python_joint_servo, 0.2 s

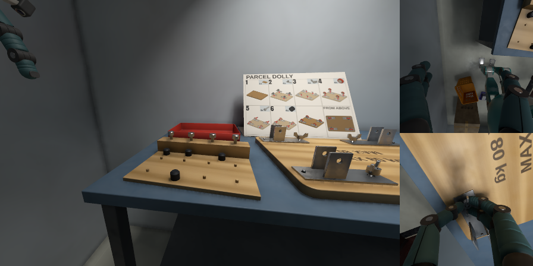R joints 94 104 -78 115 95 -73 53, 439 -420 45, 7 -4 -100, 94 -32 8, 6, tips 0 -13 145, 12 11 146, -12 9 147. L joints 102 110 -56 123 -65 98 -47, 368 362 199, 0 1 -100, 0 -100 -1, 126, tips 0 75 145, 12 -74 147, -12 -74 147. Torso joints 400. Base. Camera 190 12 156, 96 12 -25, 13 -99 0
right.servo_j([1.639, 1.819, -1.365, 2.004, 1.654, -1.269, 0.919])
right.gripper.move(0.006)
right.move_thumb(0.000, -0.013, 0.145)
right.move_index(0.012, 0.011, 0.146)
right.move_middle(-0.012, 0.009, 0.147)
left.servo_j([1.787, 1.917, -0.986, 2.152, -1.137, 1.709, -0.826])
left.gripper.move(0.126)
left.move_thumb(0.000, 0.075, 0.145)
left.move_index(0.012, -0.074, 0.147)
left.move_middle(-0.012, -0.074, 0.147)
torso.move(0.400)
base.move(0.000, 0.000, 0.000)

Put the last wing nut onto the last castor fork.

right.servo_j([1.635, 1.817, -1.366, 2.003, 1.650, -1.263, 0.919])
right.gripper.move(0.004)
right.move_thumb(0.000, -0.014, 0.145)
right.move_middle(-0.012, 0.010, 0.147)
